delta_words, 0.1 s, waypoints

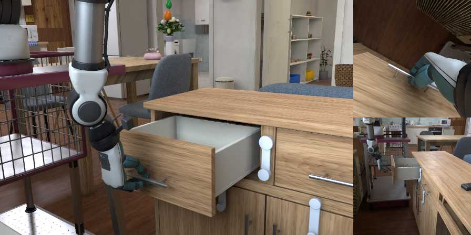R -85 326 775, 60 46 65, -31 89 -34, 0, tips 16 44 123, 22 56 126, 5 51 126, -13 56 122. Camera 944, -1 23 97, 100 3 0

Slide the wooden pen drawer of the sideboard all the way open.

R left 24 up 16 near 25 tipaway 0 open 12t499487500i500512499m500514498r501506498
